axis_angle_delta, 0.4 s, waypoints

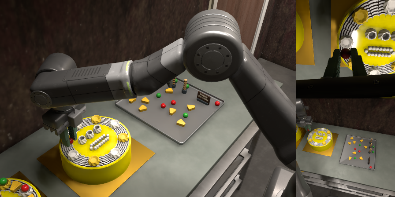R 687 202 154, 0 0 -100, 2 -100 0, 18. Base. Camera 206 617 813, 38 -67 -64, -85 -52 3

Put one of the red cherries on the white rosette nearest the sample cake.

position: 0.1 0.3 -0.5; rotation: 0.85 -0.48 0.19 0.2; gripper: 1.7
base: 0.0 0.0 0.0
